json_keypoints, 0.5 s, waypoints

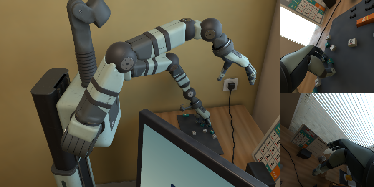R 563 15 564, 0 0 -100, 100 0 0, 81, tips 13 -10 103, 18 89 104, 3 90 105, -11 90 102. L 503 415 13, 1 0 -100, -89 45 -1, 11, tips 14 -23 91, 15 -56 92, 6 -37 63, -8 -34 55. Base. Camera 402 -822 1065, -16 81 -56, 99 16 -6
{"right": {"points": [562.9, 15.3, 684.4, 512.4, 15.0, 564.5, 613.0, 15.1, 564.3], "thumb": [12.5, -10.3, 103.3], "index": [17.8, 89.0, 104.3], "middle": [3.3, 89.6, 105.3], "ring": [-10.6, 89.9, 102.2]}, "left": {"points": [501.8, 415.9, 133.3, 489.1, 422.3, 13.1, 517.0, 408.3, 13.5], "thumb": [14.3, -22.6, 90.6], "index": [14.5, -55.9, 91.8], "middle": [5.6, -36.7, 62.6], "ring": [-8.3, -33.9, 55.4]}, "base": [0.0, 0.0, 0.000]}

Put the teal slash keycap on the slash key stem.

{"right": {"points": [562.6, 15.3, 684.5, 512.0, 15.0, 564.6, 612.6, 15.0, 564.3]}, "left": {"points": [501.2, 415.6, 128.0, 492.2, 420.2, 7.8, 512.7, 410.0, 8.1], "thumb": [14.3, -27.6, 90.6], "index": [15.5, -48.9, 91.9], "middle": [5.6, -36.7, 62.7], "ring": [-8.3, -33.8, 55.9]}}
